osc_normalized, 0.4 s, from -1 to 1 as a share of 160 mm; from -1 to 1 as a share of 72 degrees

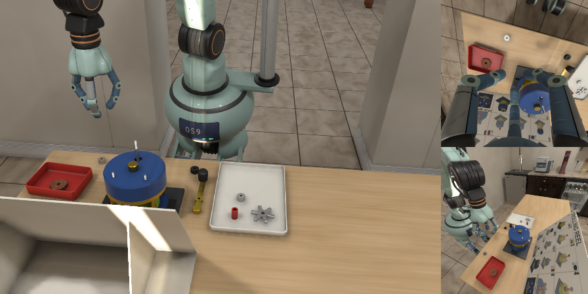R 447 -121 200, 0 0 -100, 18 98 0, 36, tips 0 -26 147, 22 13 146, -22 13 146. Base. Camera 1197 334 661, -80 -18 -57, -22 98 0

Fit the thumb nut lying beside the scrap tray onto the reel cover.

[-0.225, -0.231, -0.611, 0.004, -0.002, 0.110, 0.50, 0.000, 0.000, 0.000, 0.000, 0.000, 0.000, 0.000, 0.000, 0.000, 0.000, 0.000, 0.000]
